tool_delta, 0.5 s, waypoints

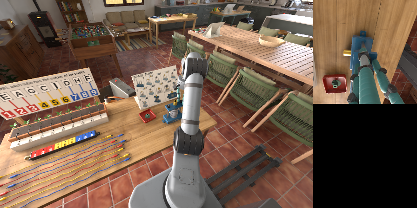R 190 632 676, 1 100 0, 97 0 -23, 33. Camera 806, 0 70 71, 100 0 0

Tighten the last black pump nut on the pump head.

R500500500501500364500
